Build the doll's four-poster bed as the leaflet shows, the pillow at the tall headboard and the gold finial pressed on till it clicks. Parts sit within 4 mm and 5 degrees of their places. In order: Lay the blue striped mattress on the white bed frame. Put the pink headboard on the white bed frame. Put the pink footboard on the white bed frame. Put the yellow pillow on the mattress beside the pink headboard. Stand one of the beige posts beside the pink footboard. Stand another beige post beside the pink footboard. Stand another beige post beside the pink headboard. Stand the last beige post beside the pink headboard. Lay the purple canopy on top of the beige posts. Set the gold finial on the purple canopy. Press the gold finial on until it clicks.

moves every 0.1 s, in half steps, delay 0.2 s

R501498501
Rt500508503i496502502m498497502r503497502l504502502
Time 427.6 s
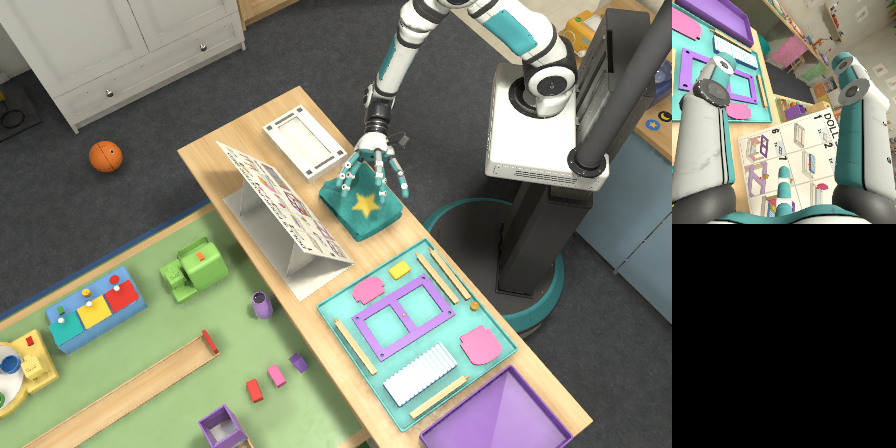C561 R513812447488530405401507515158t500410647i585472647m553573647r447573647l415472647e558699505

R504498502t500537510i482508507m488484507r512485507l518508507
Rt500569507i461516510m475466510r526467510l539517510
Rt500592490i450520508m467456508r534458508l550522508
Rt500580476i454518503m470459502r532460502l545520503
Rt500549478m481474499r520475499
Rt500519488i490504499m494493499r505493499l511505499
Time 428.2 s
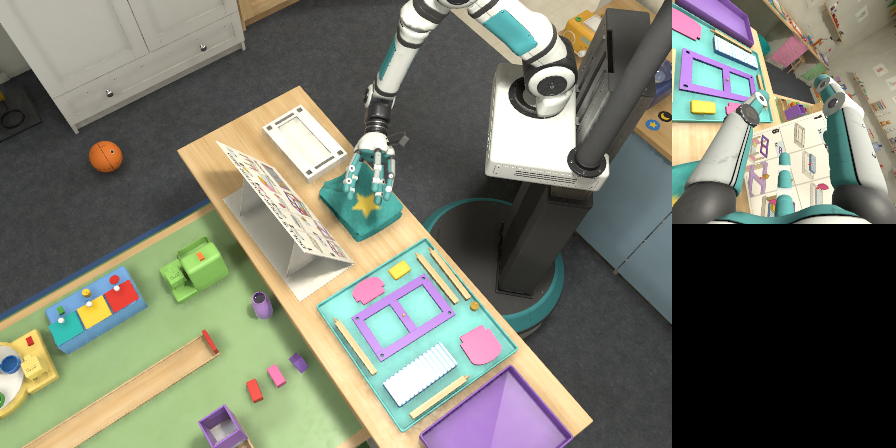C561 R514812447488530405401507515057t500489652i548488657m528540657r473541657l452489657e558698505

Rt500506495i496501498m498498499r501498499l499500500
Rt500496503i490502491m497495492r502495492l505499491
Rt500491506i493499474m497494474r505490474l508498474
Rt500480512i499496458m499498459r500496459l505495457
Rt500482511i504495464m503504461r496502463l497494463
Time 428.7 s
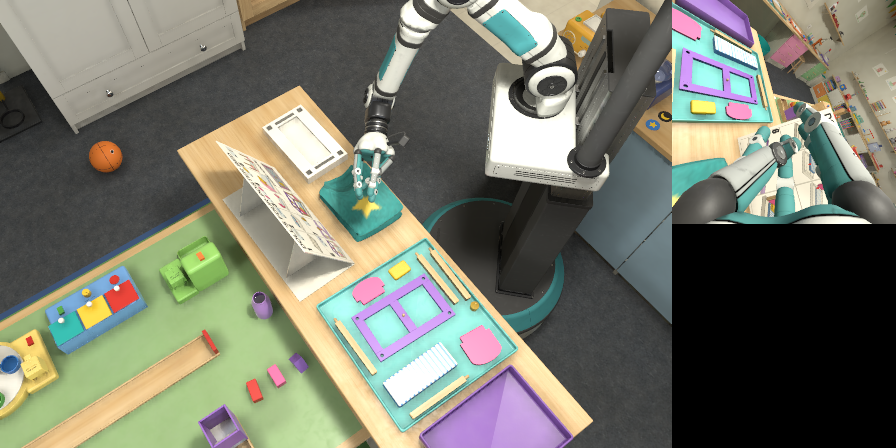C561 R514812447488530405401507515034t500521634i525496654m515522654r486524654l471497656e558698505

Rt500485509i508496476m502506477r497506474l493495476
Rt500493504i506498491m503505490l497498490
Ri504499496m502503497r498503496l497499496
Rt500498500i500500499m501502497r499502498l500500499
Rt500512491i495501502l505502502
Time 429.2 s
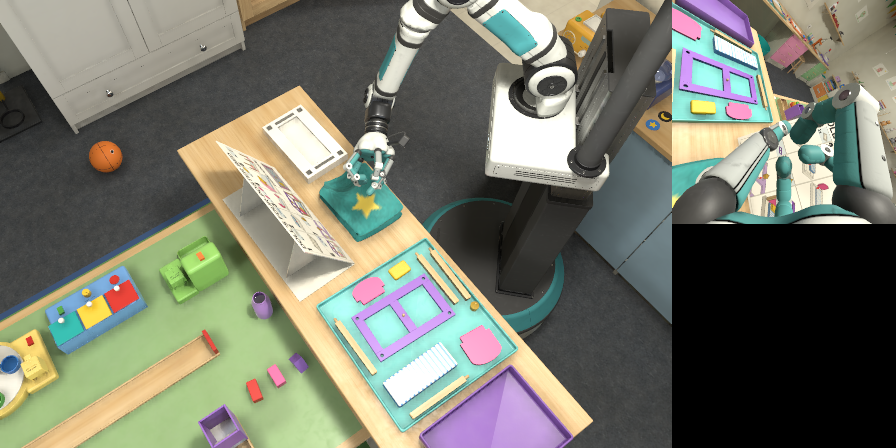C561 R514812447488530405401507515018t500501646i523492610m515520611r485520610l476492610e558698505

Rt500514488l504501502
Rt500515487i499500504l500500504
Rt500511488i502500505l497499505
Rt500509487i503499505
Rt500507488i503499505l498500504
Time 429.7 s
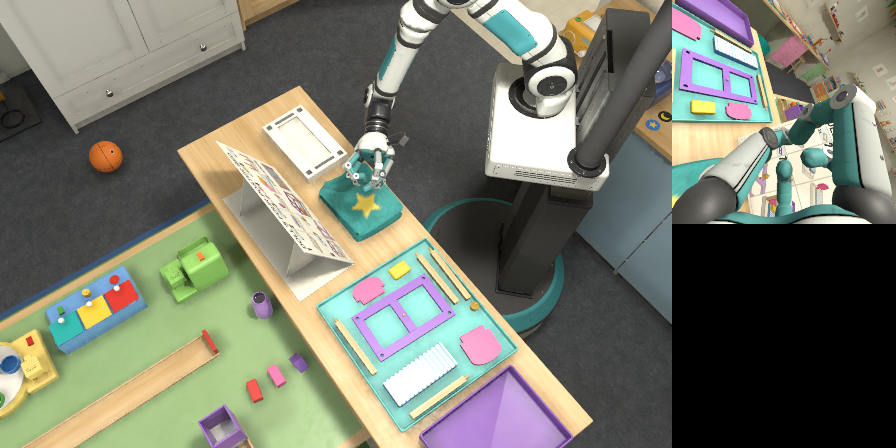C561 R514812447488530405401507515030t500515634i521493612m515522608r484522608l478493612e558698505

Rt500505488i502499504l499500504
Rt500504488i502500504l499500504
Rt500504487i502500504l499499504
Rt500503486i502500504l498499504
Rt500502487i502499504l498499504
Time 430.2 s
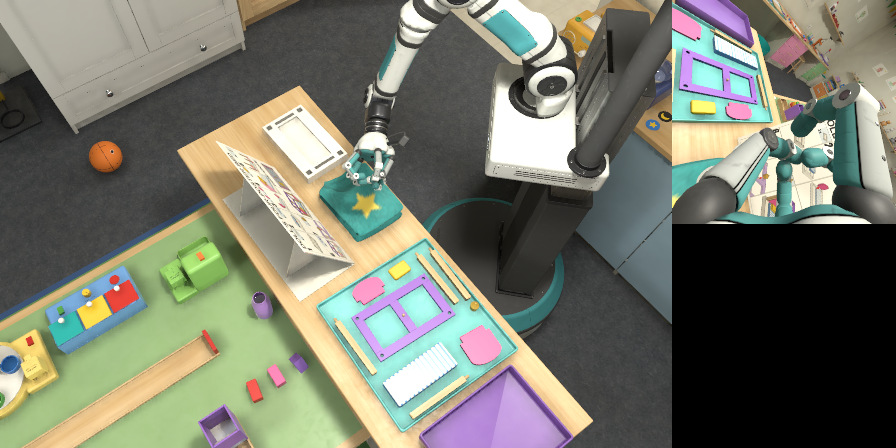C561 R514812447488530405401507515037t500525615i525492619m516522608r484522608l475492619e558698505

Ri502499504l498500504
Ri502499504l498500504
Ri502499504l498499504
Ri502499504l498499504
R503496503i502499504l498499504
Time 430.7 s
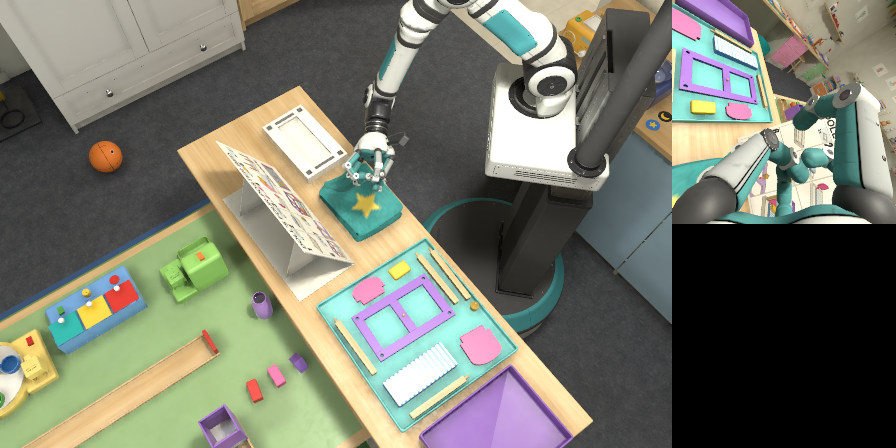C561 R514812447488530405401507515039t500528601i528491626m516522608r484522608l472491625e558698505

R504496504i502499504l498499504
Ri502499503l498499503
Ri503499503l498499503
R503498500i503499503l497499503
R503494503i503499503l497499503
R504482510501500501500i502500503l497499503
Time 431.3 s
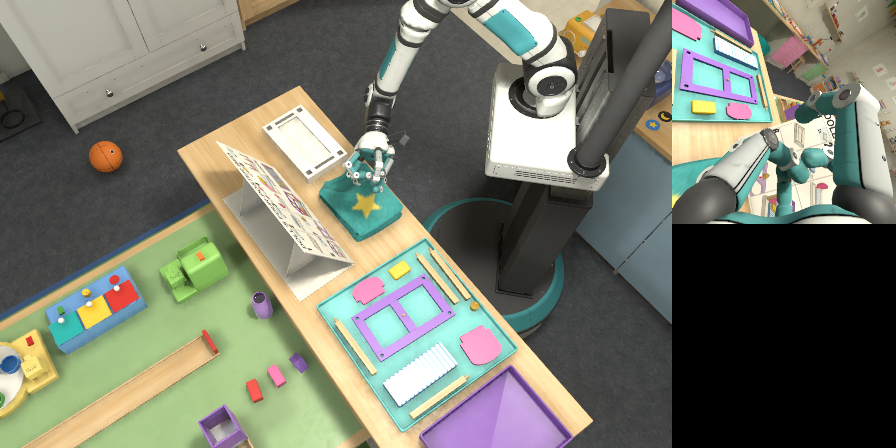C561 R514812448488530405401507515039t500528600i532489631m516522608r484522608l469490631e559698505

R505470512507498502500i502500503l498499503
R505472493515496505500i503499503l498500503
R503480468525494507500i503499503l498500503
R502488448531492508500i503499503l497499503
R503494436531490508500i503499503l497499503
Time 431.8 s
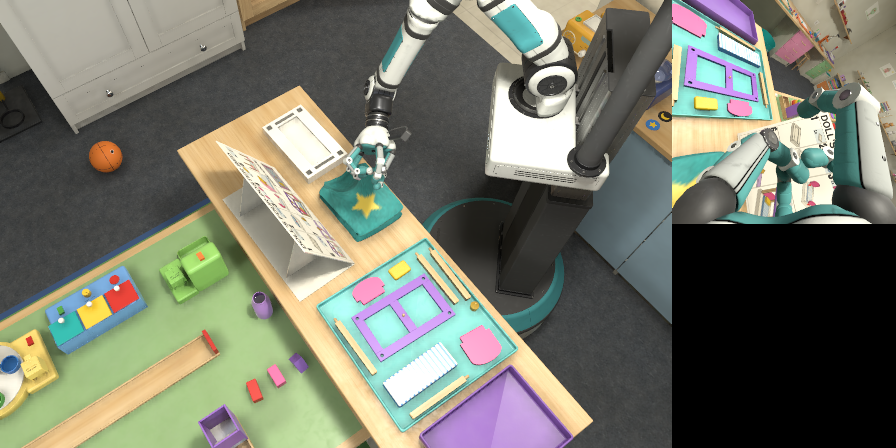C561 R514807446489540409401502513039t500528601i536488636m516522608r484522608l464488636e567691502

R506500431532490509500i503499503l497499503
R507504427532490509500i503499503l497499503
R509508423532488509500i503499503l497499503
R511512418532486509500i503499503l496499503
R514514416531486510500i504499502l496499502
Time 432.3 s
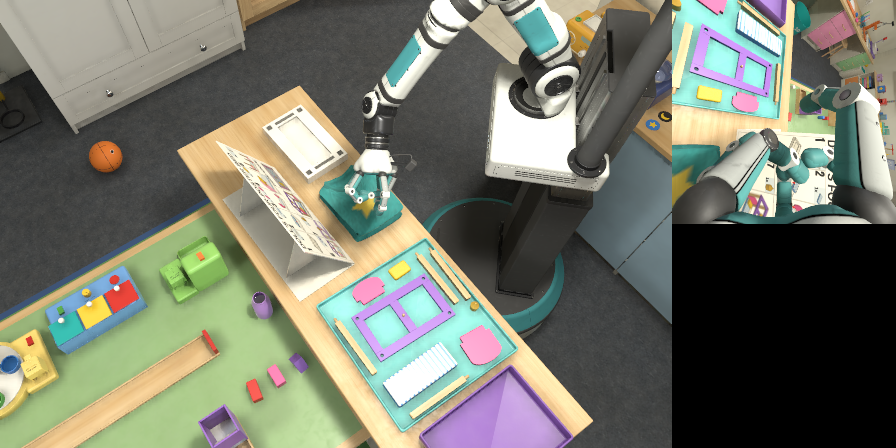C561 R515808428493563423400493503039t500528600i540487641m516522608r484522608l460487640e576685492

R517518413531488510500i504499502l496499502
R520522411529486512500i504499502l496499502
R523524408528486513500i504499502
R526528408528486513500i504499502l497499502
R527532410526486514500i504499502l497499502
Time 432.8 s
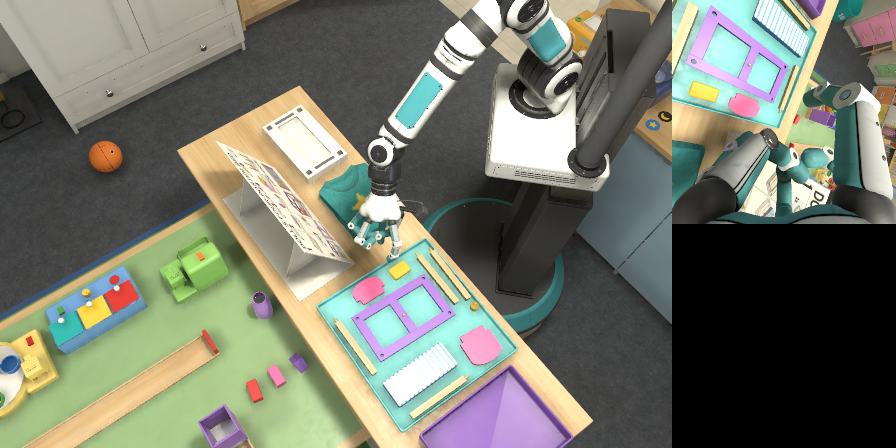C561 R519815404495582444402484486039t500528600i546485644m516522608r484522608l455486644e580686477

R530536410523486514500i503499502l496499502
R532538413522486516500i502499501
R535540416520486517500l498499501
R538542419517488517500
R540546422514490519500
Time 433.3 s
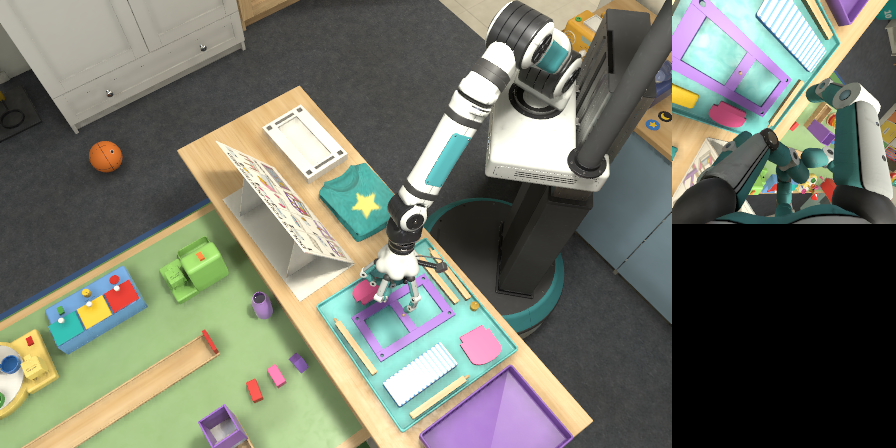C561 R526826379489592464408477468039t500528600i550484647m516522608r484522608l450484646e581694458

R540552425513490521500
R541556429510490520500
R542560433507490520500
R543562440504490523500
R539564450501492523500
